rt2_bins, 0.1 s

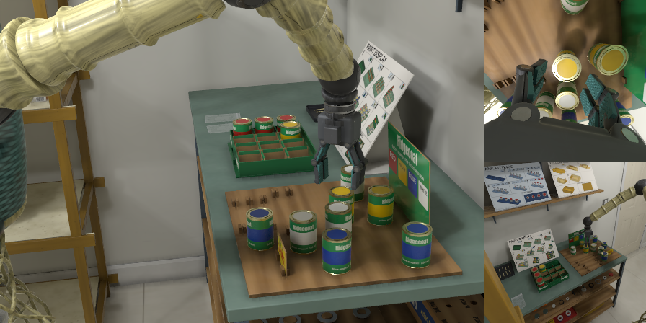R 731 -434 975, 0 0 -100, 38 -93 0, 71. Base. Camera -255 -1405 1574, 55 74 -37, 79 -61 -5

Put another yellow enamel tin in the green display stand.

0 128 128 120 128 128 128 93 128 128 128
